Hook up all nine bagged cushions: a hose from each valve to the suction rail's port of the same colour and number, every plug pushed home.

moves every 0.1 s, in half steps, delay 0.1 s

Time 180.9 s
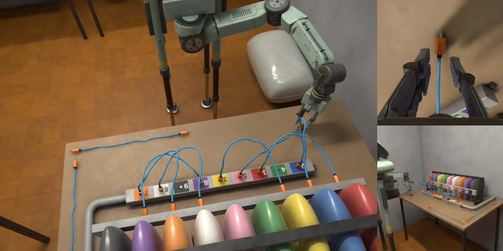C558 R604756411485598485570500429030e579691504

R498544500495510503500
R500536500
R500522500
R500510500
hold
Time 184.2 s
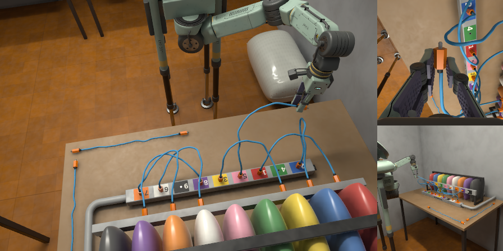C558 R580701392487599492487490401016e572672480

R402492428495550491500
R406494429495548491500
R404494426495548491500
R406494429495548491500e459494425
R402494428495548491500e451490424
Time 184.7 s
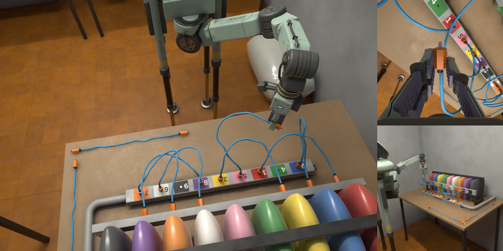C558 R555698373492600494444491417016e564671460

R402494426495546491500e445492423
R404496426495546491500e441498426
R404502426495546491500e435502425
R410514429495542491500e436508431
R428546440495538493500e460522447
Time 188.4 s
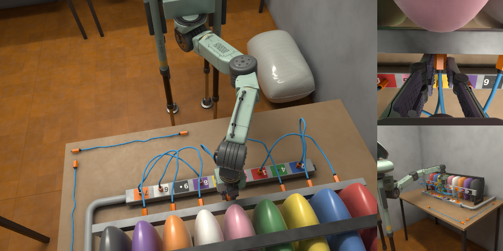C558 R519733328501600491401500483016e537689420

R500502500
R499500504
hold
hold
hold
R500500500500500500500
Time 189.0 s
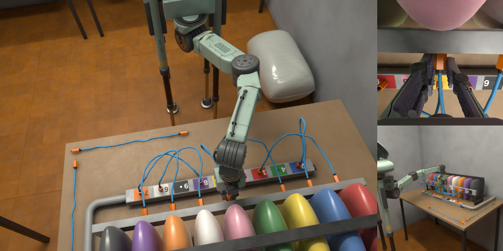C558 R519734328502599490401500483016e539689421

hold
hold
hold
R500500502500500500513
hold
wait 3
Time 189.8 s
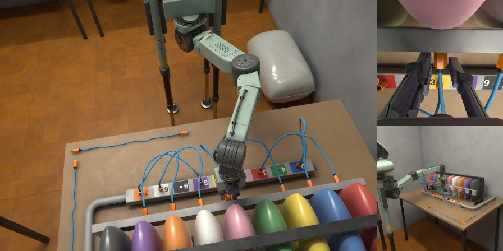C558 R519734329502599490401500483029e539689422

hold
R499472504
R499442508496498499500
R496412512484492498500
R498396516472484498500e537444548
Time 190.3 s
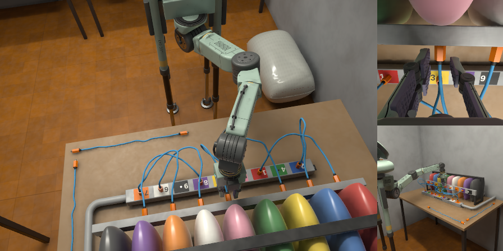C558 R519723330503599485402500481029e540684424

R492392527464478498500e555450565
R483404544462474500500e560466568
R467434568473470504500e554490555
R454464588489468508500e539504536
R446486601498466510500e529500533
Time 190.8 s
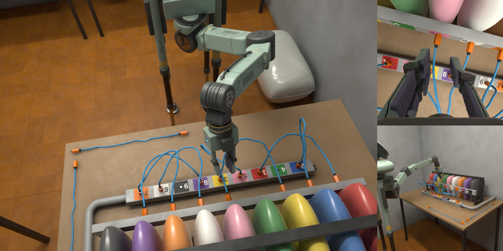C558 R512702345509592461410491458029e554677439

R446498603500464512500e521488532
R443502606502462512500e515482531
R443502605502462512500e510480528
R444504603502462512500e506478525
R441506606502462514500e503476523
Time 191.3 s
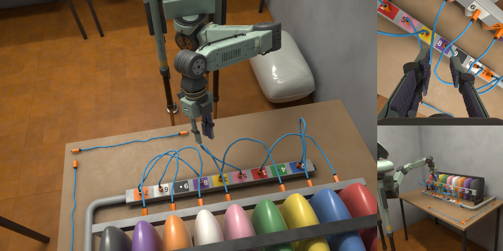C558 R499701369512592462427482433029e558674446

R443516605502462512500
R446532601504462513500
R449554593514462514500e492490499
R457572582526462514500e490498488
R462588573537464512500e488510474
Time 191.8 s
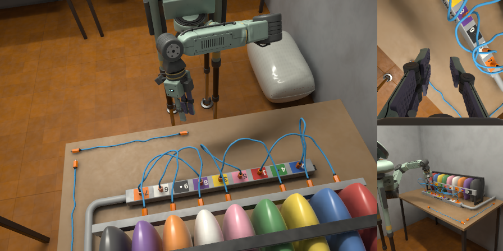C558 R484712398513596474461481410029e557668450

R466596563539464512500e489522466
R472606550529466509500e495528469
R482610536517470505500e498528475
R488612522508472503500
R494608511502476502500
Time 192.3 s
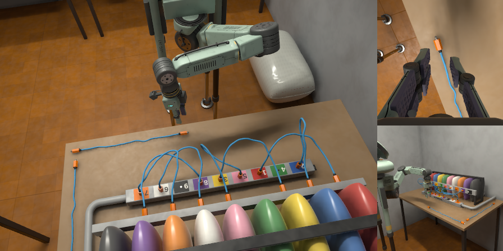C558 R478740410511599499490500400029e555675443

R497590506
R498562502
R500532500
R500510500
hold
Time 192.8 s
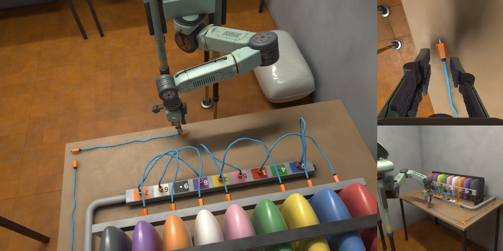C558 R477755410511599499496500400029e556681439

hold
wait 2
R500514498500498500500
R499530496
R498542498e496514489
R500544498e497514491
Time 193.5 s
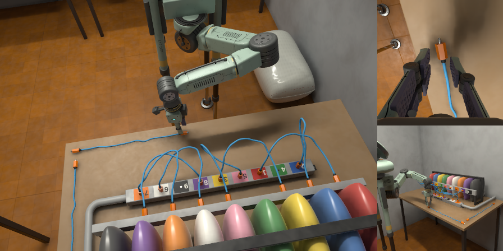C558 R477759410510599499496500400029e555683438

R500534500e499516492
R500522500e503510496
R500510500
hold
hold
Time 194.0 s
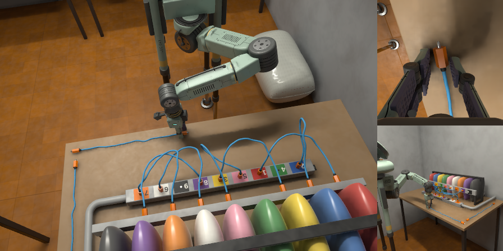C558 R477766410510599499497500400029e555685437

R500500500
R500500500500500500470
hold
hold
hold
hold
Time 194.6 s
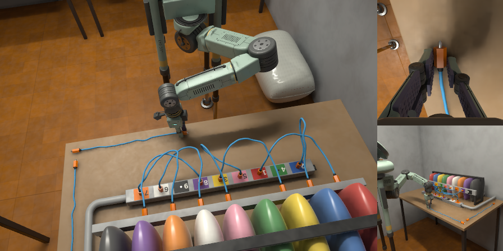C558 R477765410510599499496500400018e555685437

hold
hold
hold
hold
hold
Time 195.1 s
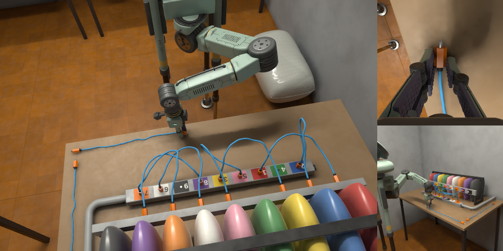C558 R477765410510599499497500400017e555685437

R500472498
R503440496500504500500
R509408491500514500500
R517392484502524500500e509462532
R525384471502530500500
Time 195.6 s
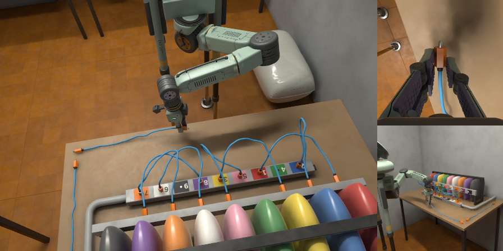C558 R479748408510599498487499401017e557679442

R532386463500532500500
R537390457494536497500
R542392454487538494500
R546398449479538493500e511480532
R554406440473540490500e517486537
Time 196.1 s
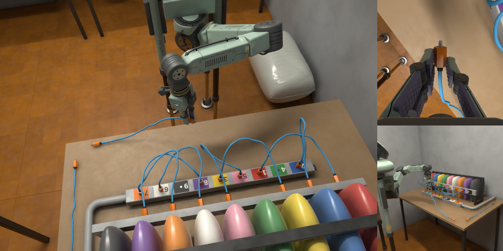C558 R489719396510599486456492411017e560673450

R565420431474540488500e519498531
R575438425479540489500e521512523
R581458420490540488500e519522511
R588474415496542489500e512526500
R591484411498540488500e509526493
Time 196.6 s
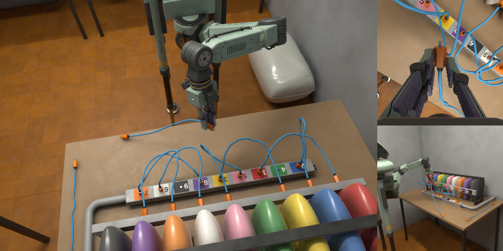C558 R509703376510595469425486435017e564677454

R592490413500540488500e504522488
R592492413500538490500e499518484
R588496415500536490500e493516479
R586516416502536490500e490522470
R575544423507534493500e487528466
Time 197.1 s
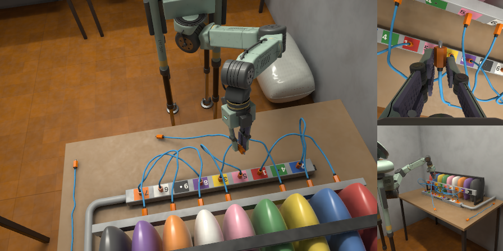C558 R533703354506594468406494465017e563682448

R551580443521530497500
R526608462535526499500
R511622469532516501500
R505616468520506501500e475546456
R505578466
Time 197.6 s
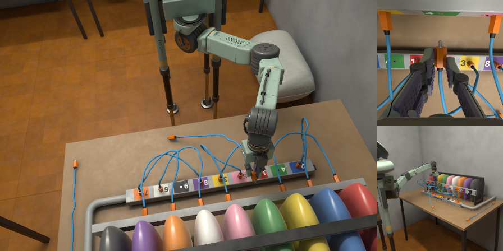C558 R541729342501599489402499482017e556693434

R505530468
R503506480
hold
hold
hold
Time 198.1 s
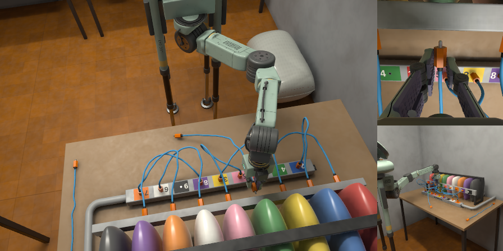C558 R541733338501599489402500482017e553695431

hold
hold
hold
hold
R500502498500502500500
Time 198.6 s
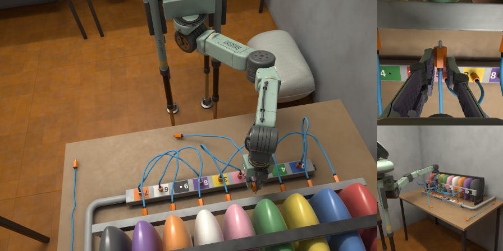C558 R541733338501599489402500482017e553695431

R499500494
R500500490502502500500
R500500488
R502500488
R502498488
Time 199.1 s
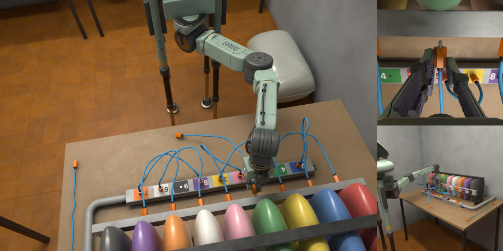C558 R541733336501600490401499484017e550695429

R502498488
R504500488
R502500488
R500502486
R500502484
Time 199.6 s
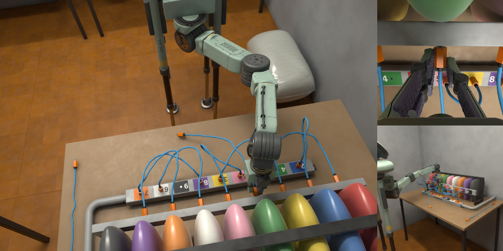C558 R542732334501600491401500484017e547694426

R502502484
R503502482
R501504482
R500502486
hold
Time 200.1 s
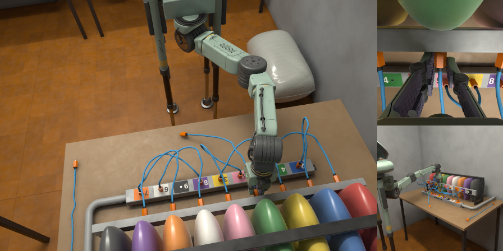C558 R542732332501600492401500484017e545694424

R500502488
R499502492
R499502494
R498502498
R498502502
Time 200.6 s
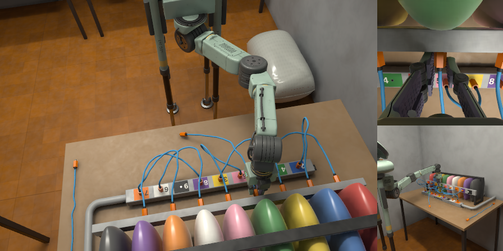C558 R542732332501600491401500483017e546694425

hold
R498502502
hold
hold
R500500500500500500500
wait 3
R500500500500500500513
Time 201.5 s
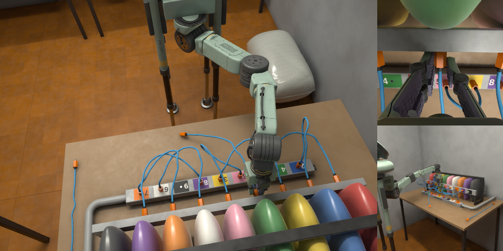C558 R542733332501599490401500483017e547695426

hold
hold
hold
hold
hold
R497474504500502500500
